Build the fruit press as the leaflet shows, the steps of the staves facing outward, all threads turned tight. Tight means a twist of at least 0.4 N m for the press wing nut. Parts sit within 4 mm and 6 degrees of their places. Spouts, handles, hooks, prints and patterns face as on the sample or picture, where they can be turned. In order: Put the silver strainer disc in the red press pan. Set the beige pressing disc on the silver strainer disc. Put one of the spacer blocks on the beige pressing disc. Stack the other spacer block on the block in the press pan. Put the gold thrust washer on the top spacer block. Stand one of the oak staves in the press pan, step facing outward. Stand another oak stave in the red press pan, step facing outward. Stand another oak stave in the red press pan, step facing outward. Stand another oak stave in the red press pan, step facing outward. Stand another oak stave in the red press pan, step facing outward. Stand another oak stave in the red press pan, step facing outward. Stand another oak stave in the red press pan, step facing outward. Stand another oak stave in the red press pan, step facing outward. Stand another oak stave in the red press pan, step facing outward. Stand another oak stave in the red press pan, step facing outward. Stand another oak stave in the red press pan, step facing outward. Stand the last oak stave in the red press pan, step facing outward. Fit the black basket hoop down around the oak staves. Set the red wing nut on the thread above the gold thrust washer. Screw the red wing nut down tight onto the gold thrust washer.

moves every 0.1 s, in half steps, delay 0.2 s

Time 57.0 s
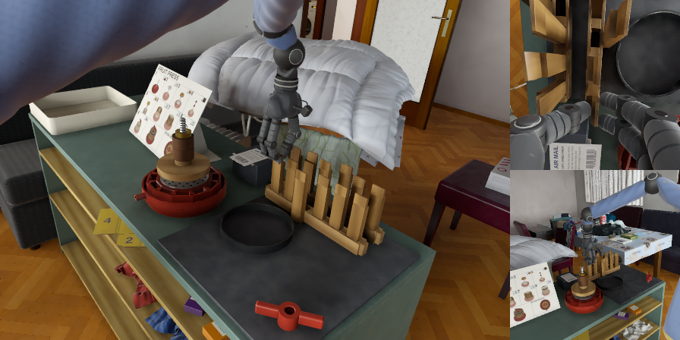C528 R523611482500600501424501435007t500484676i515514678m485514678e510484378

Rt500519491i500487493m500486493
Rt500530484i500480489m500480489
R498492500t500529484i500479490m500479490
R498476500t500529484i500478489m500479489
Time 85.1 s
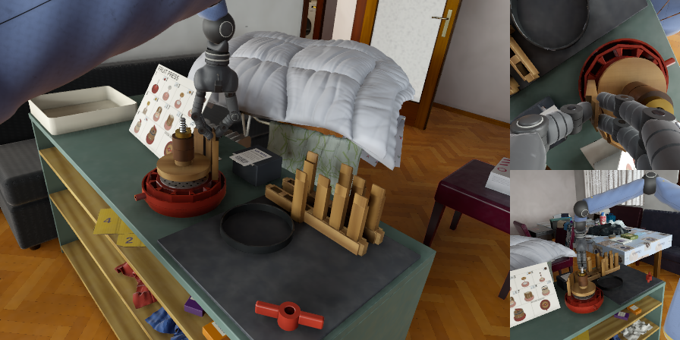C528 R478598487497600500400497491002t500487676i515511677m485512677e506484384

R498522498t500498500i500503500m500503500
R498510498t500498499i500504499m500504499
R498498498t500501499i500499499m500499499
R498478500t500495500i500506500m500505500e490486503
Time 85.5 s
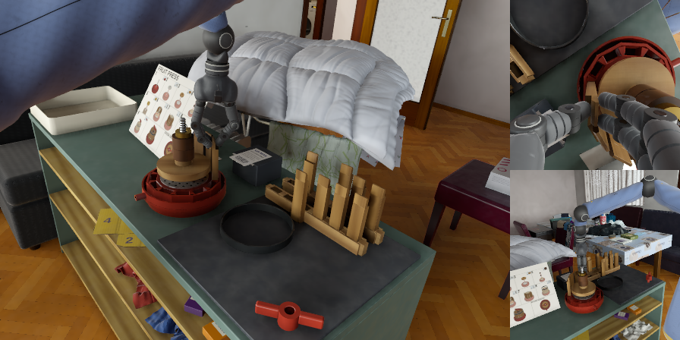C528 R478605487497600500400497491007t500484676i515514678m485514678e508488385

R502458498500496498500m500505501
R515436492500488498500t500495501i500506501
R534426482500480498500m500503501
R563442466500476500500m500502500
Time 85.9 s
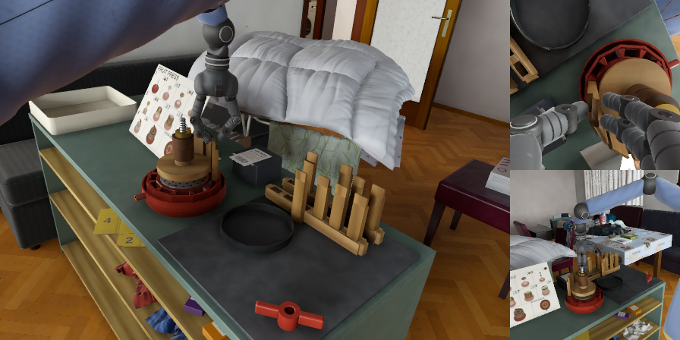C528 R479599486497600500401497488016t500480676i515519678m485519678e506484384

R583470456500474500500i500501500
R595498453500474498500t500499500e526488451
R597514452500474498500e527494455
R593520451500474498500
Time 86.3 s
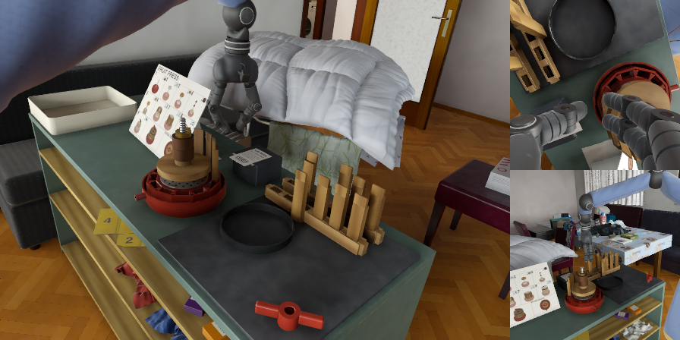C528 R494590479498600500404498471020t500478676i515520678m485521678e509477374

R593522451502474498500
R593522451502474498500
R593522451500474496500
R589522453500476496500e518506468
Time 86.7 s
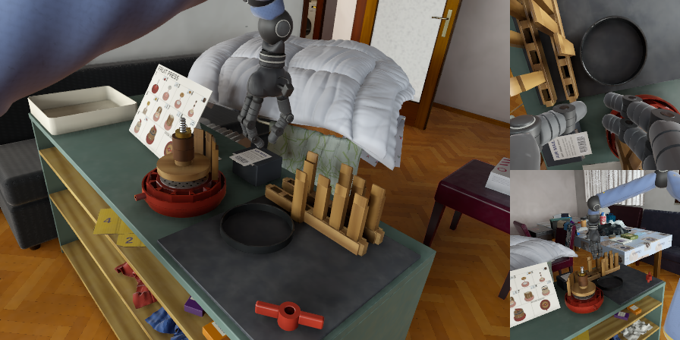C528 R515595468499600500412499453021t500478676i515521678m485521678e515476364

R580522458502478498500e517506470
R557522471502482498500e516512480
R530520484500488498500
R511514495
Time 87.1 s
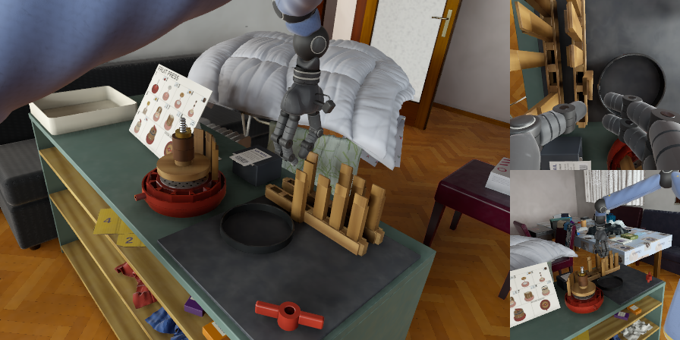C528 R533600459500600501421500438021t500478676i515521678m485521678e520477355

hold
hold
hold
hold
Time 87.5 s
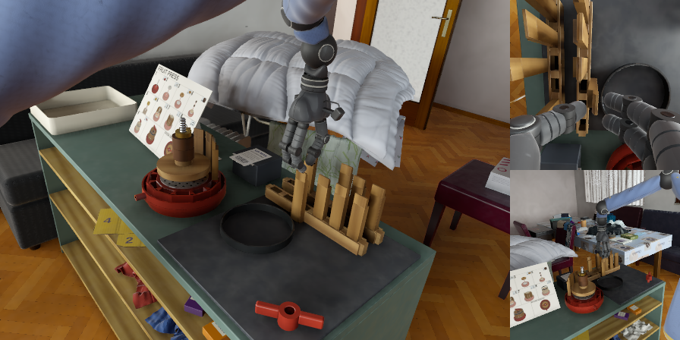C528 R536603457500600500424500435021t500478676i515521678m485521678e522478354

R496514500
R496530500t500504500i500496500m500496500
R496536500i500495500
R498528500t500504500i500495500m500496500
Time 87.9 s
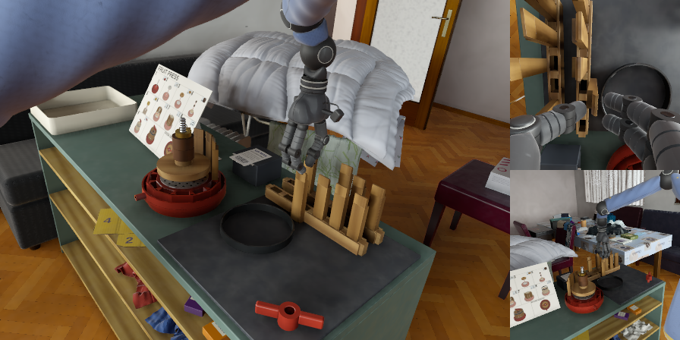C528 R536605457501600500424501435021t500478676i515521678m485521678e522479354

R498516498t500504500i500495500m500495500
R496504498t500504500i500495500
R496498500502500500500t500504500i500495500m500495500
Rt500504500i500495500m500495500
